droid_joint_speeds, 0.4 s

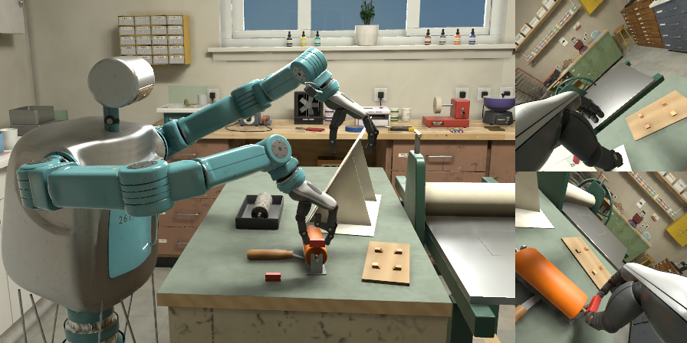R joints 109 18 -87 77 -110 68 -136, 649 -29 85, -1 0 -100, 94 33 -1, 18, tips 16 23 124, 15 66 126, 7 45 62. L joints 130 19 -91 59 76 -90 56, 678 174 255, 0 0 -100, -95 -32 0, 68, tips 15 -5 125, 21 -88 126, 4 -88 126. Torso joints 202. Base. Camera 938 -1165 511, -34 91 -23, 94 35 -1

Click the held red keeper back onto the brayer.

[-0.04, 0.00, -0.03, 0.04, -0.08, -0.04, 0.08, 0.97, 0.000, 0.000, 0.000, 0.000, 0.000, 0.000, 0.000, 0.000, 0.000, 0.00, 0.00, 0.00, 0.00, 0.00, 0.00, 0.00, 0.29, 0.000, 0.000, 0.000, 0.000, 0.000, 0.000, 0.000, 0.000, 0.000, 0.000, 0.000, 0.000, 0.000]
